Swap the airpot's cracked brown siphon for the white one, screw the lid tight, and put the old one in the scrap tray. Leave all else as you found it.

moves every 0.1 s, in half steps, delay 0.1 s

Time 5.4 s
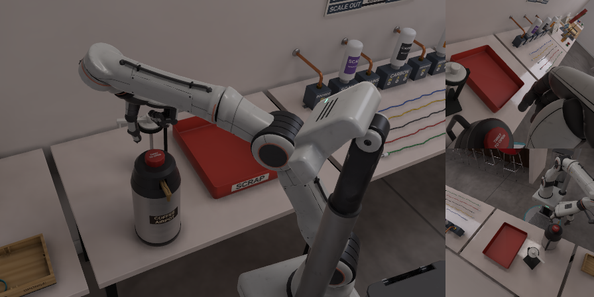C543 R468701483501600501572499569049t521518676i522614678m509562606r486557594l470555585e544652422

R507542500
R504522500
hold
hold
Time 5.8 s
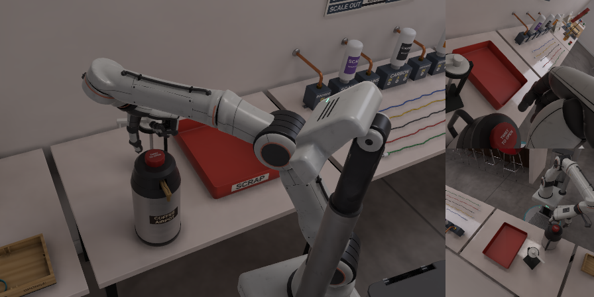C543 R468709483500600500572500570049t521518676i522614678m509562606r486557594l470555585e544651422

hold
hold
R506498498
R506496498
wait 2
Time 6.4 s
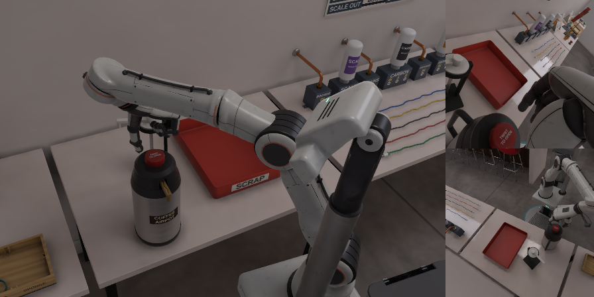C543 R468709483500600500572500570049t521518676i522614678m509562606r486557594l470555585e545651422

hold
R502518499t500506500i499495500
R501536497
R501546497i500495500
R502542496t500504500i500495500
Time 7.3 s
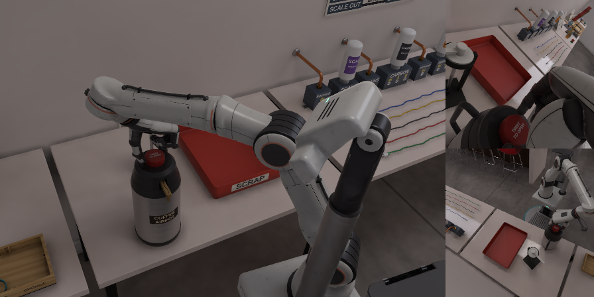C543 R468721483500600500572500570035t521527677i521605678m509562606r486557594l470555585e544651422

Rt500504500i500495500
Rt500504500i499500500
Rt501500500i500499500
Rt501510498i501489498m500500498r500500498l501500498
Rt502520496i503477495m500499495r500500496l501500496
Rt502528493i504471492r500500496
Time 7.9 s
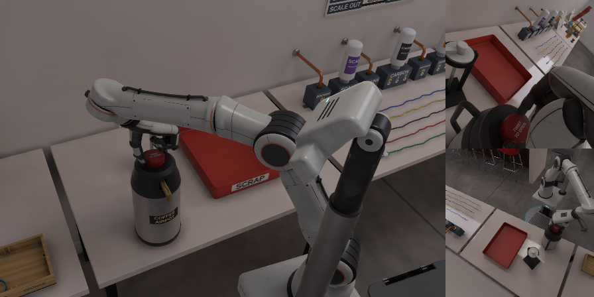C543 R468722483500600500572500570028t521532676i522601678m509562604r486557593l470555584e544651422

R503498498501498502500m500500495r500500496l501501496
R503502498501484502500t502528493i503471492m500500495r500500496l501501496
R503506501500466500500r500500496
R503508501500448500500t500528493m500500496r500501496l500501497
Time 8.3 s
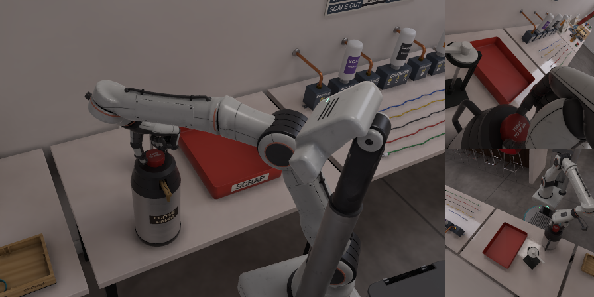C543 R468722483500600500566500575027t524533676i521600678m509562597r486557587l470556578e546650421

R502508499500438500500t497528493m500500496r500501496l500501497
R502508499501430502500
R503508501499428503500t496528493m500501496r500501496l500501497
R504506500498430501500
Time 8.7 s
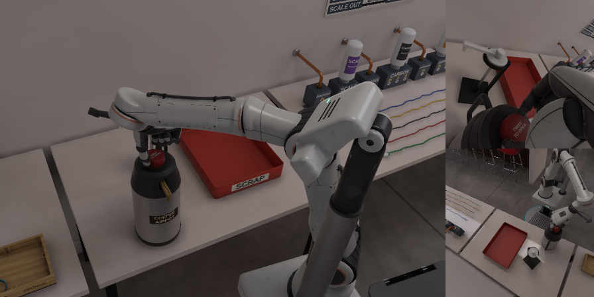C543 R468722483500600500525500597027t524533676i520600678m509562593r486558583l470558575e558644416

R506506501500430500500
R506508501501430502500m500502498r499502499l500501499
R506508501499432503500
R506508501499432503500
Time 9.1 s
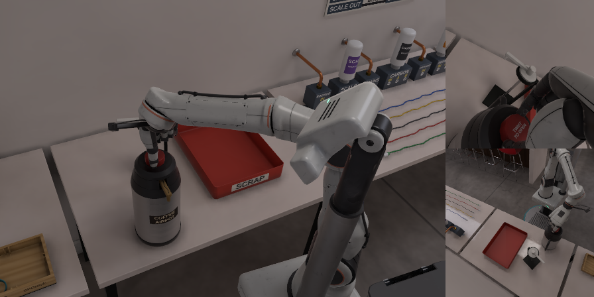C543 R468722482502600499474501596028t523532677i521599678m509564589r486559580l469559573e572640412

R506506501501430502500t498529492r500502499
R507508503500432500500
R505508504498434501500
R505508504498438501500
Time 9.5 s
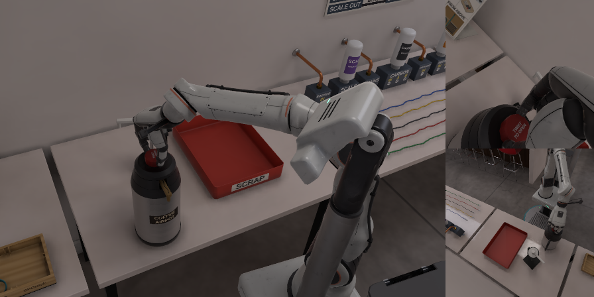C543 R468722481503600500429502570029t523531677i521599677m509564589r486561580l469559572e580639410

R505508504500440500500
R503508505500440500500t497530493
R503508505500438500500
R505510504500432500500
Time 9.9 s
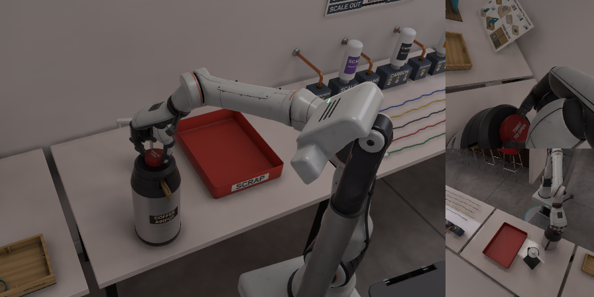C543 R468722481504600503405503532029t523531677i521598677m509564589r486561580l469559572e579639412

R505510504498430501500
R503510505497430499500t502530493
R502510506499432498500
R502510503499432498500
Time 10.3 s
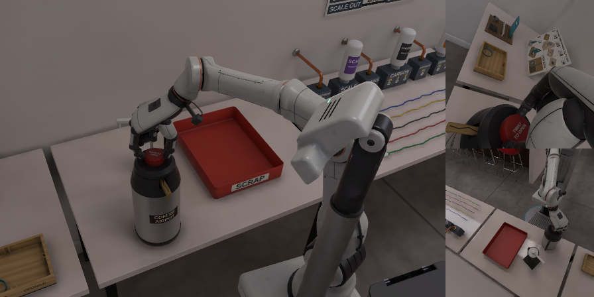C543 R468722481503600505402504481029t523531677i521598677m509564589r486561580l469559572e573641419

R502510503497430499500
R500510504497430499500t498530492
R502510506497430499500
R502512503497438499500
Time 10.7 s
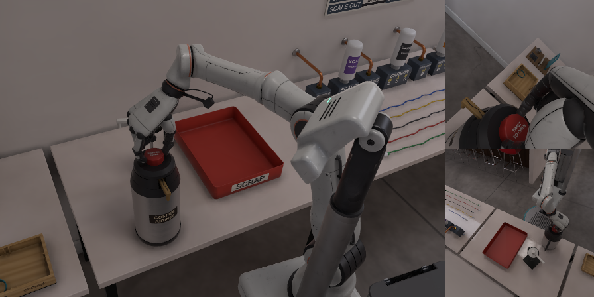C543 R468722481500600507424504435029t525531677i521598677m509564589r486561580l469559572e564645429

R502512503499454498500
R499512503499472498500
R499512503
hold
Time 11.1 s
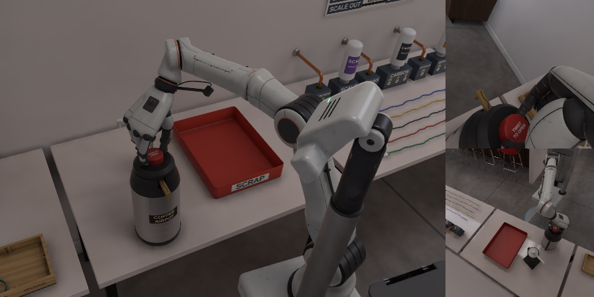C543 R469722481498600506446504416029t525532677i521598677m509564589r486561580l469559572e557650436

R499512503499498498500
hold
hold
R501512502
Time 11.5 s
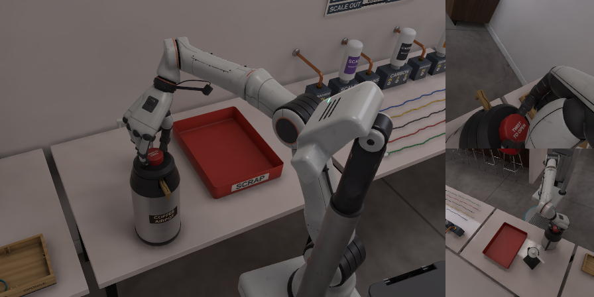C543 R469722481499600505447504415029t525532677i521598677m509564589r486561580l469559572e556650437

R501498502500500500500t499515497i502486497
Rt500501500i500499500
R501498502500508500500t500499500i500501500
R501496502498524501500t500499500i500501500
R501494502497544502500t499499500i500502500
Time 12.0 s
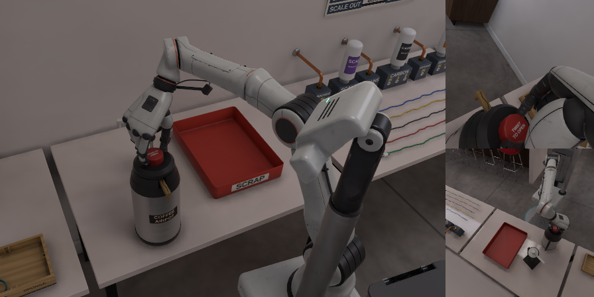C543 R468722482499600505445504417032t526529677i521600678m509564589r486561580l469559572e556650437

R503492501494562502500t499499500i500502500
R504492500494576502500t498494500i500507500m500498506r500497504l501498503
R503494498497580502500t497494499i500507500m500497510r500496505l501497505
R503496498499578503500t497497499m500497511r500498508l501497508
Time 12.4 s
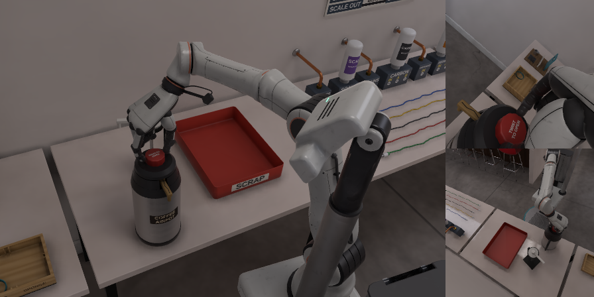C543 R468721482501600501415501448036t525526677i521604678m509564590r486560581l469559573e564645430

R503496498501574502500t498500500m500500509r500499505
R502496499501570502500m500501506r500500503l501499505
R502498499504562502500m500501504r500500503
R503498498504556500500t500501500r500500503l500500503
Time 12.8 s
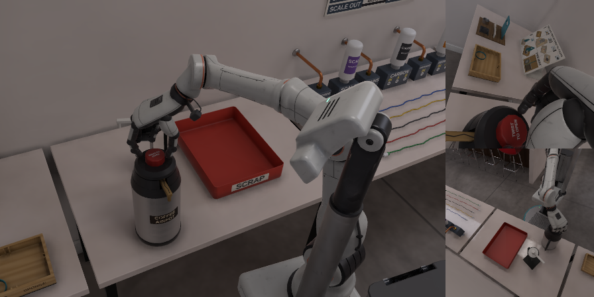C543 R468721482501600498400501502041t522523677i521609678m509562603r486557588l470555581e574640418

R503498498503552501500r500500503
R502498499503548501500r500500503
R502498499504546500500
R502498499503546498500
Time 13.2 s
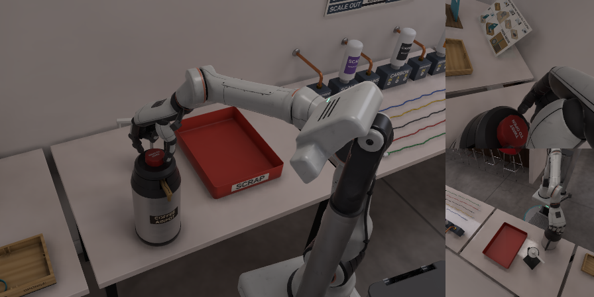C543 R468721482500600498409501541041t522524677i521609678m509562605r486557592l469555584e580639412

R503498498502548499500
R503498498502550499500
R502498499503552498500
R503500501502556496500
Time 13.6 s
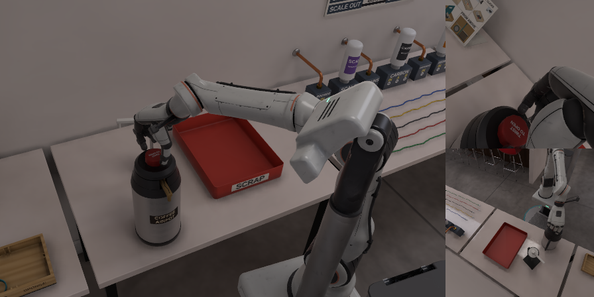C543 R468721482499600498430501571041t522524677i521609678m509562605r486557593l469555584e582639410

R501498502502564496500
R501498502502574496500
R503500501502578496500
R503500501502580496500
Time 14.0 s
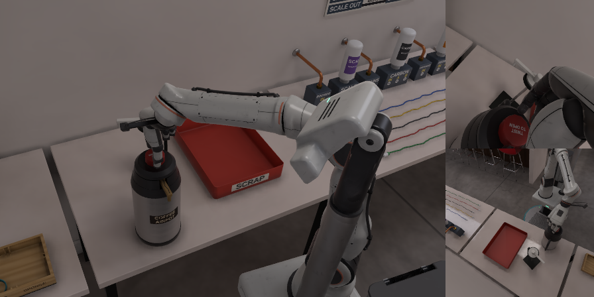C543 R468721482499600499471501596041t522524677i521609678m509562605r486557593l469555584e576640411

R503500501502580496500
R503502501500580496500
R503502501500576496500
R503502501500574496500
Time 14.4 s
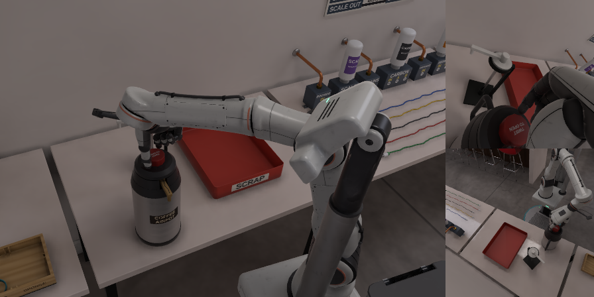C543 R468721483498600500530500595041t522524677i521609678m509562605r486557593l469555584e561643416

R502504499500556496500
R502504499498538497500
R504500500499520498500
R504498500499506498500
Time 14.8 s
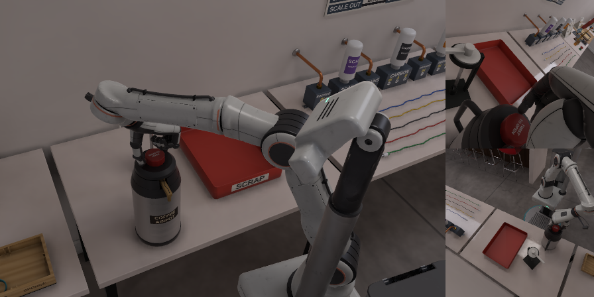C543 R468721483499600500568500574041t522524677i521609678m509562605r486557593l469555584e547650420

hold
hold
Rt499504500i500498500
R503498501500504500500t499506500i500495500
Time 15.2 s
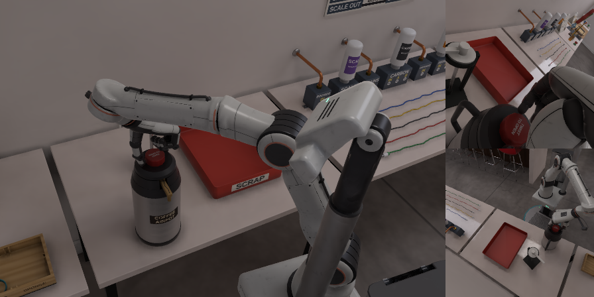C543 R468721483500600500570500572041t522524677i521609678m509562605r486557593l469555584e546650421

R501498502500508500500t500506500
Rt500505500i500495500
Rt500504500i500496500
Rt500504500i500496500
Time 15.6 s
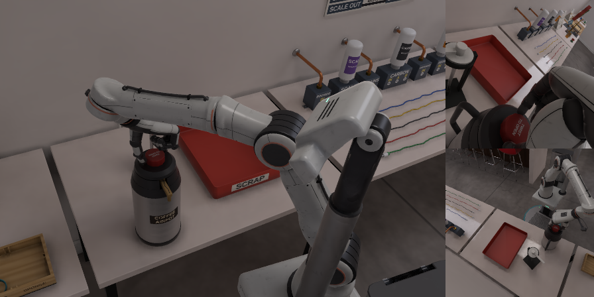C543 R468721483500600500572500569032t521530677i521604678m509562605r486557593l469555584e545651422

R503500498500498500500
R503504498500484500500t501514497i502486497m500500497r500500497l501501498
R502506499500466500500t502525494i503476494m500499495r500500496l501501496
R503506498501448502500t502528493i504473493r500500496
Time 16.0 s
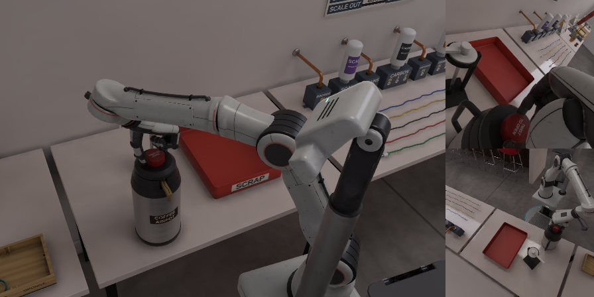C543 R468722483500600500566500575028t522532676i521602678m509562603r486558592l470556583e546650421

R503506498499438503500t502529493i504473493m500500495r500500496l501501496
R503504501498432501500m500500495r500500496l501501497
R503504501500430500500i503473493m500500496r499501496l501501497
R503504501501430502500m500500496r499501496l500501497
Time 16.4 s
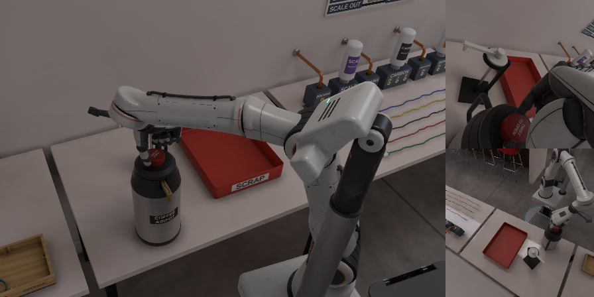C543 R468722483501600499525501597027t522532677i522600677m509561597r486558586l470557578e558644416

R503504501499432503500m500500496r500501496l500500497
R503506501499432503500m500500496r500501496l500501497
R503504501499430503500t501529492m500501497l500501497
R503504501498432501500m500502497r499502498
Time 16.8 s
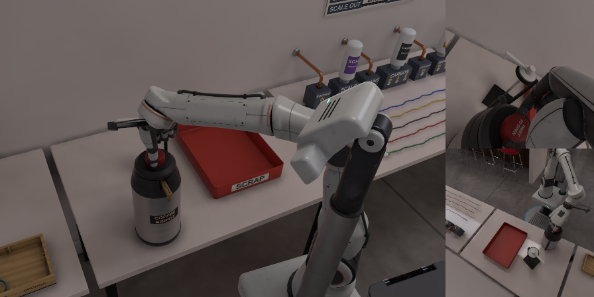C543 R468722482502600499474501596027t523532677i521600677m509561592r486559581l469558574e572640413

R501506502500432500500
R503504501501432502500
R504504502499434503500t500530492i504475494m500501499r500501499
R502506503498438501500
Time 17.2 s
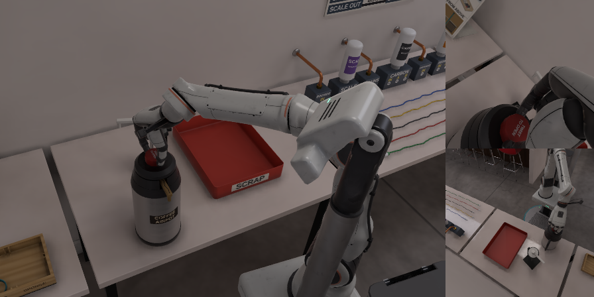C543 R468722482504600501429502571029t523531677i521599677m509563589r486560580l469559573e579639411

R502506503498442501500
R502506503498440501500
R504506502499438498500
R504508502499434498500
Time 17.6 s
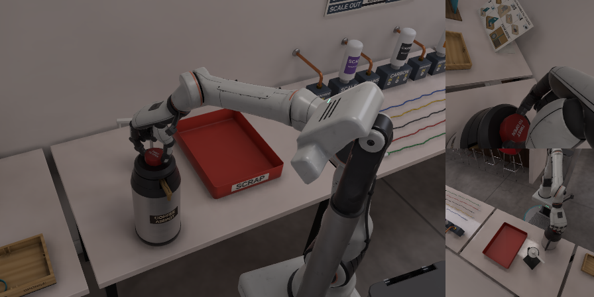C543 R468722481505600503406503533029t523531677i522599677m509564589r486561580l469559573e579639412

R502508503498430501500
R502506503498430501500
R502508503497432499500
R501508502497432499500
